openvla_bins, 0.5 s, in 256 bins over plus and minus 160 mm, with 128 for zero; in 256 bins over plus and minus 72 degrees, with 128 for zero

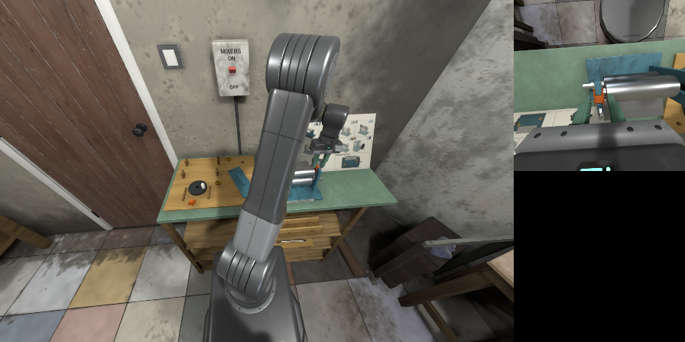R 273 -32 755, -2 72 69, -99 6 -10, 30. Base. Head -5 44. Camera 684, 0 -71 -70

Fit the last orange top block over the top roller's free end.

91 112 103 128 112 113 68 128 128 128 128 128
